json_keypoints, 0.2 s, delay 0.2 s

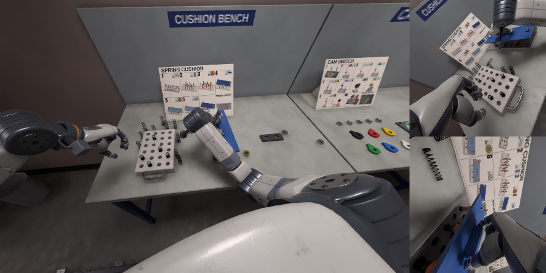R 525 -298 107, -18 -66 -73, 96 -26 0, 57, tips 15 -2 125, 15 95 126, 7 45 63, -10 43 56, -22 41 51. L 493 127 192, 0 0 -100, -70 72 0, 25, tips 15 -27 124, 24 -67 125, 6 -67 126, -10 -40 66, -21 -39 59. Base. Camera 121 -32 586, 59 -27 -76, -41 -91 0
{"right": {"points": [546.7, -218.9, 194.7, 488.2, -288.0, 107.0, 562.8, -308.3, 107.3], "thumb": [14.5, -2.4, 125.3], "index": [15.4, 95.3, 126.4], "middle": [6.5, 44.5, 62.7], "ring": [-10.4, 43.0, 56.2], "little": [-22.0, 41.4, 50.9]}, "left": {"points": [493.6, 127.5, 312.3, 477.6, 143.4, 192.3, 509.0, 110.9, 192.3], "thumb": [14.9, -26.9, 124.4], "index": [23.6, -67.2, 125.1], "middle": [6.0, -67.0, 125.6], "ring": [-10.2, -40.1, 65.7], "little": [-21.1, -39.4, 59.2]}, "base": [0.0, 0.0, 0.000]}

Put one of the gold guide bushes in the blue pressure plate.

{"right": {"points": [546.5, -219.0, 242.2, 487.1, -287.9, 154.4, 563.5, -308.7, 154.7], "thumb": [15.5, -4.4, 125.3], "index": [15.5, 98.2, 126.4], "middle": [6.5, 43.5, 67.7], "ring": [-10.4, 43.0, 59.2], "little": [-21.0, 39.4, 52.9]}, "left": {"points": [493.6, 127.4, 312.4, 477.4, 143.4, 192.4, 509.2, 110.7, 192.4], "thumb": [15.0, -27.0, 124.4], "index": [23.5, -67.1, 125.1], "ring": [-10.3, -40.0, 65.7], "little": [-21.5, -39.4, 58.5]}}
